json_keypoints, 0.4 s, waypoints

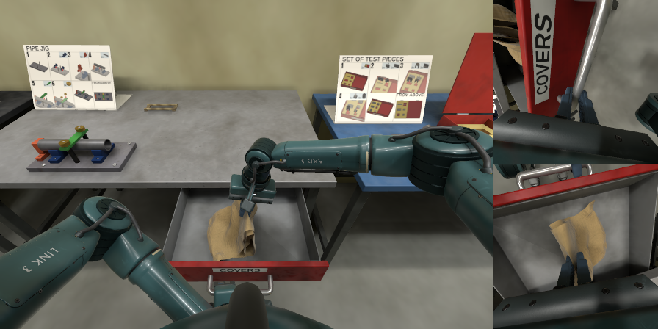R 478 5 836, 0 18 -98, 0 98 18, 7. L 309 65 726, 65 19 -73, -74 -1 -67, 14. Base. Head 0 41. Camera 114 0 1334, 75 0 -66, 0 -100 0
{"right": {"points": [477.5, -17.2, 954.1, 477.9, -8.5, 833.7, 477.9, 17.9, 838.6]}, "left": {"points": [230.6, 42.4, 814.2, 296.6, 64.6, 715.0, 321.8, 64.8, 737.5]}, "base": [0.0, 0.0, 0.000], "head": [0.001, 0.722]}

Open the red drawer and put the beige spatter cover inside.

{"right": {"points": [476.6, -72.2, 896.5, 477.1, -62.4, 776.2, 477.1, -37.0, 781.0]}, "left": {"points": [226.0, 41.0, 812.7, 295.6, 62.7, 716.9, 310.7, 62.7, 729.9]}, "base": [-0.4, 0.0, 0.000]}
